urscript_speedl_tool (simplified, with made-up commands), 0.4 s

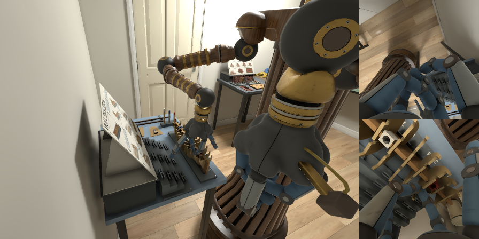R 93 544 660, -8 100 -2, 41 1 -91, 0, tips 0 -10 177, 127 0 172, 0 9 178, -117 0 177. L 161 288 212, 1 100 0, -73 1 -68, 4, tips 0 16 167, -25 0 113, -1 -7 177, 15 0 151. Base. Camera 645, 2 49 87, 100 -4 0

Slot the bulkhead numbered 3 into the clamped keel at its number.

right: speedl(in_tool([0.001, -0.001, 0.019, 0.00, 0.00, 0.00]), a=5)
right: rq_move(255)
right: set_thumb([0.000, 0.000, 0.000])
right: set_index([0.000, 0.000, 0.000])
right: set_middle([0.000, 0.000, 0.000])
right: set_ring([0.000, 0.000, 0.000])
left: speedl(in_tool([0.000, 0.000, 0.000, 0.00, 0.00, 0.00]), a=5)
left: rq_move(249)
left: set_thumb([0.000, 0.003, 0.006])
left: set_index([0.000, 0.000, 0.000])
left: set_middle([0.000, 0.000, 0.000])
left: set_ring([0.000, 0.000, 0.000])
set_base([0.000, 0.000, 0.000])
